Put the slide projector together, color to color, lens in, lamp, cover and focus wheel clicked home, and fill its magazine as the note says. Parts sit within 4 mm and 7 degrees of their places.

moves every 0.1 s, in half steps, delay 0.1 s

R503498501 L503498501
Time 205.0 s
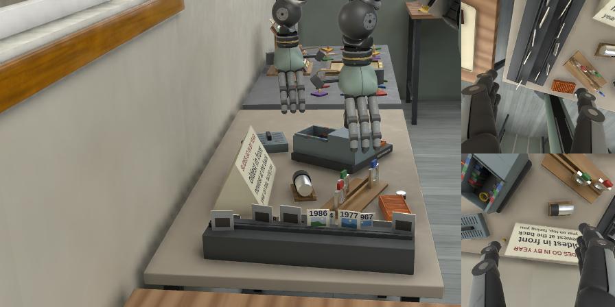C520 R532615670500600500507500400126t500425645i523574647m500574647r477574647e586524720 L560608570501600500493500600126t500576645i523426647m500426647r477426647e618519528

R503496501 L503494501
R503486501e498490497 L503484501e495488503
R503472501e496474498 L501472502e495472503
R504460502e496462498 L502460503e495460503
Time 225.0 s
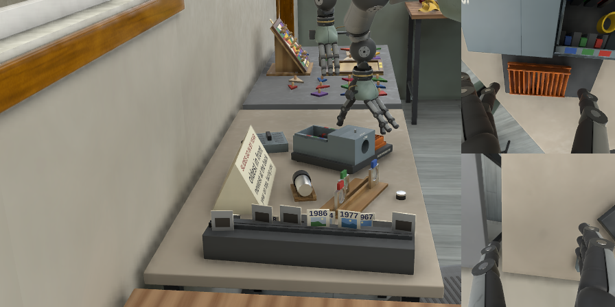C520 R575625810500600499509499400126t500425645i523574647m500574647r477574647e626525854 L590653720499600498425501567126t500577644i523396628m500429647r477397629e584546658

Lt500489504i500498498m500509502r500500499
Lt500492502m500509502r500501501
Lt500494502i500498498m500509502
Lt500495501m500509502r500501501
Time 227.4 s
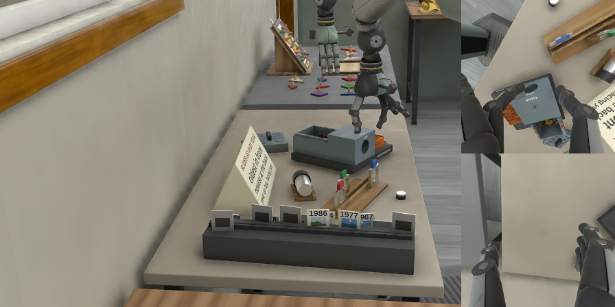C520 R575625810500600499509499400126t500425645i523574647m500574647r477574647e626525854 L587637671500600499412500452051t500539649i523393625m500470649r477397628e598533607

L496526417500442500500t500495498m500502499
L498528444500462500500t500496498m500502499
L499528466498478501500t500496498m500502499
L501520486498490501500t500495498m500502499
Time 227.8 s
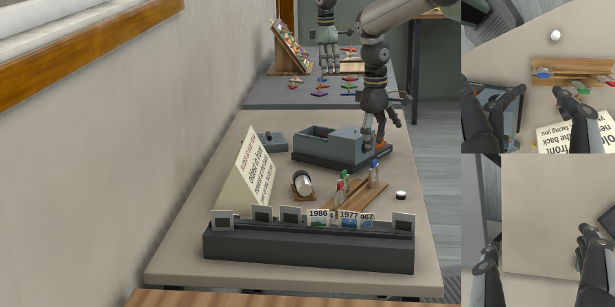C520 R575625810500600499509499400126t500425645i523574647m500574647r477574647e626525854 L586642653501600500443501418043t500533647i523393625m500473648r477397628e611537593

L501512497m500502499
hold
L502500499t500498499
hold
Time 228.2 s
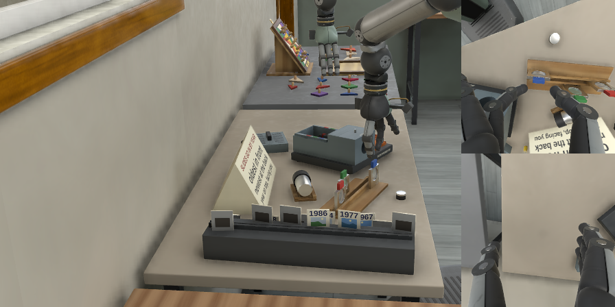C520 R575625810500600499509499400126t500425645i523574647m500574647r477574647e626525854 L586645651501600500447500415036t500529645i523393625m500475647r477397628e611539592

hold
L503506498500502500500i500501501
L503516498500504500500
L503526501500506500500i500501501
L503532501i500502501
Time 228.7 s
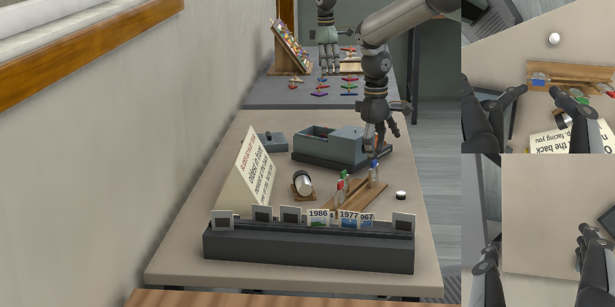C520 R575625810500600499509499400126t500425645i523574647m500574647r477574647e626525854 L586648651501600500445500417035t500528645i523394626m500475647r477397628e611540593

L502526499
L502514499501502502500i500501501
hold
hold
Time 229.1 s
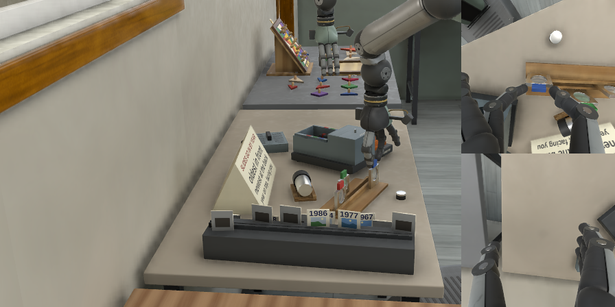C520 R574625810500600499509499400126t500425645i523574647m500574647r477574647e626525854 L586653651500600500443500418035t500528645i523396627m500475647r477397628e611543594

hold
Lt500492500m500506501
Lm500510498
Lm500511498
Lt500496500m500511497
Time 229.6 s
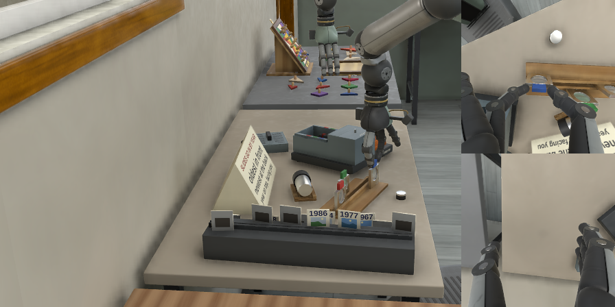C520 R575625810500600499509499400126t500425645i523574647m500574647r477574647e626525854 L586653651500600500443500418026t500523645i523396628m500480647r477397628e611543593

Lt500496500m500511497
Lt500494499m500511496
Lt500491498
Lt500489497
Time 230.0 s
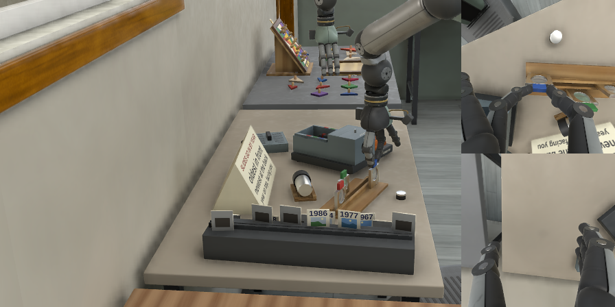C520 R575625810500600499509499400126t500425645i523574647m500574647r477574647e626525854 L586653651500600500443500418020t500522646i523396628m500484646r477397628e611543593

Lt500487496
Lt500486495
hold
hold
L502492499
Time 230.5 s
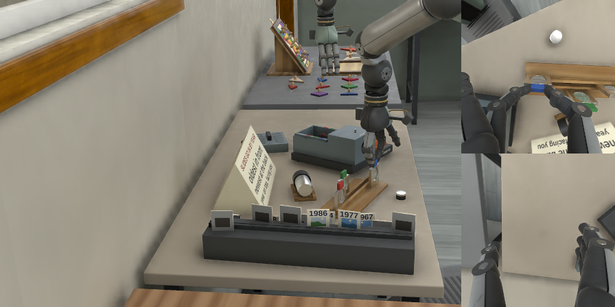C520 R575625810500600499509499400126t500425645i523574647m500574647r477574647e626525854 L586653651500600500443500418020t500518645i523396628m500481647r477397628e611543593

L502482499
L502462499
L502442499
L503416501
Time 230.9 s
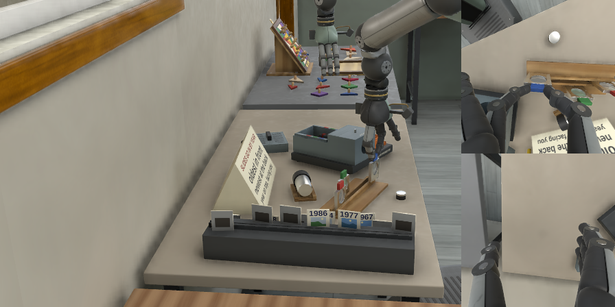C520 R574625810500600499509499400126t500425645i523574647m500574647r477574647e626525854 L586647651500600500443500418020t500518645i523396628m500480647r477397628e611541592

L503400505
Re494498497 L496402521498500501500e485436513
L487416537497502502500e464426534
L478440563496504500500e441428566
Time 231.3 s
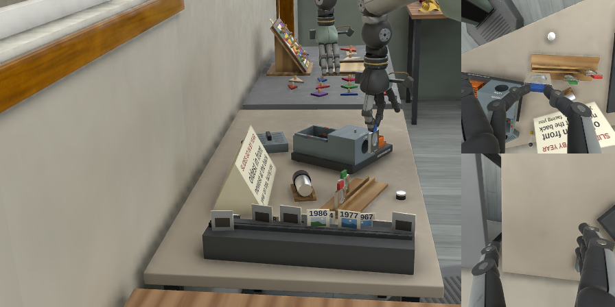C520 R575625810500600499509499400126t500425645i523574647m500574647r477574647e626525854 L585627654499600499443499418020t500518645i523396628m500480647r477397628e612530591

L472462585494506501500e428448587
L465480605493508504500e420472610
L464494615494508506500e425472630
L463498620494508506500e434474639
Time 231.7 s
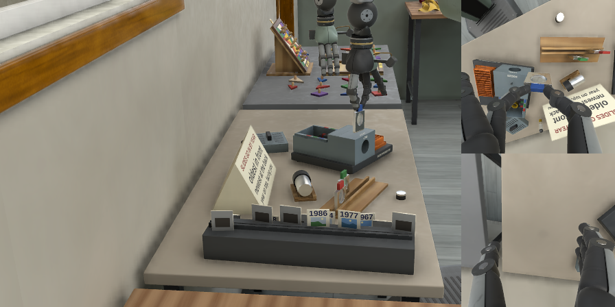C520 R574625810500600499509499400126t500425645i523574647m500574647r477574647e626526854 L578620673497600494439494421020t500518645i523396628m500480647r477397628e597518610

L464500615494508506500e451494627
L468512606496508505500e464512618
L471524590496506505500e474522607
L477538568498504504500e483528583
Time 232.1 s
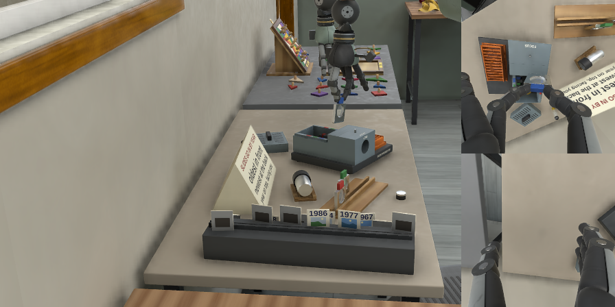C520 R575626810500600499509499400126t500425645i523574647m500574647r477574647e626526854 L569622698493599490435487425020t500518645i523396628m500480647r477397628e585516639

L486548547499504503500
L493550525
L500546507
L502530499
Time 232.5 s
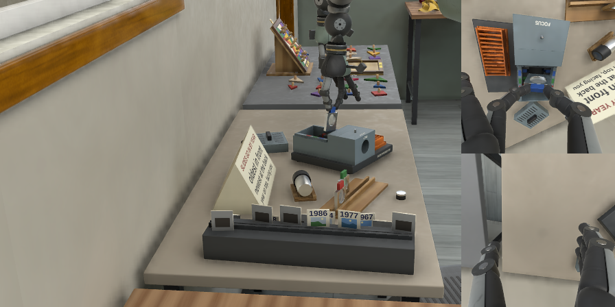C520 R574625810500600499509499400126t500425645i523574647m500574647r477574647e626526854 L566632707491599488434486426020t500518645i523396628m500480647r477397628e583523653

L502514496501500502500
hold
L502500499
hold
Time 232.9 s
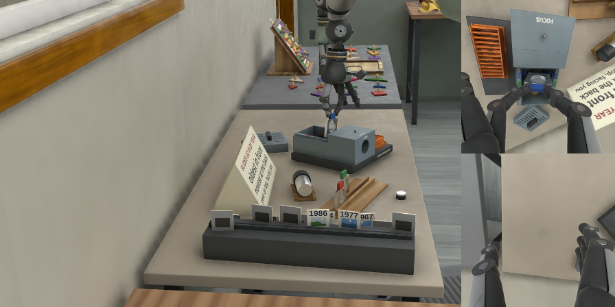C520 R575625810500600499509499400126t500425645i523574647m500574647r477574647e626526854 L566636707491599489434485426020t500518645i523396628m500480647r477397628e582526654

hold
hold
L501498495503500498500
L498502492510500494500
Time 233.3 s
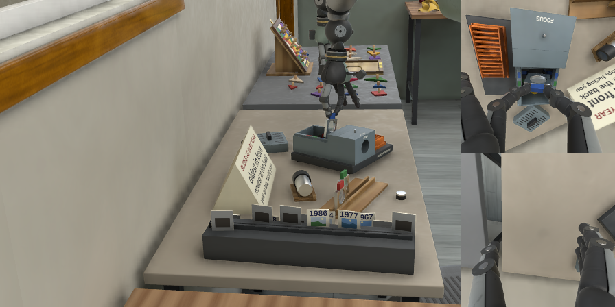C520 R575625810500600499509499400126t500425645i523574647m500574647r477574647e626526854 L566636707491599489434486426020t500518645i523396628m500480647r477397628e582526654

L498506492512500493500
L499508494
L503508498
L506508503
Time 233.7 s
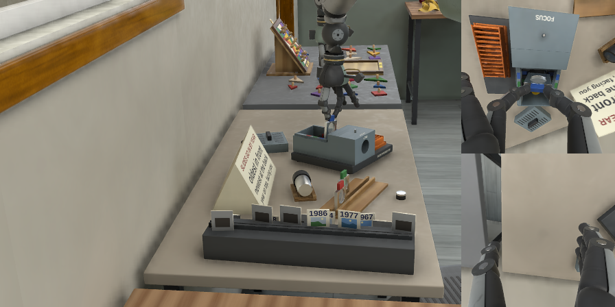C520 R574625810500600499509499400126t500425645i523574647m500574647r477574647e626526854 L565638706495600495434493426020t500518645i523396628m500480647r477397628e583528649

L506508503502500499500
L502508499503500498500
L499508494504500495500
L498506492506500494500
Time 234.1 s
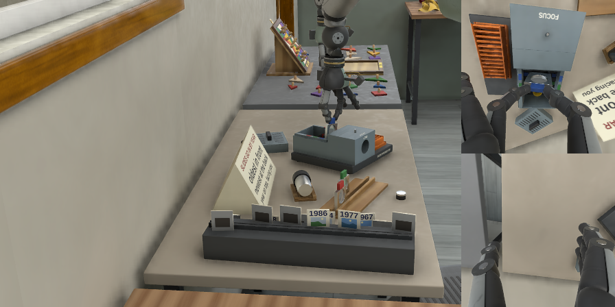C520 R575625810500600499509499400126t500425645i523574647m500574647r477574647e626526855 L565640707496600496433495426020t500517645i523396628m500480647r477397628e583530649

L498506492508500493500
L496506493508500493500
L498506492509500495500
L499508494507500496500
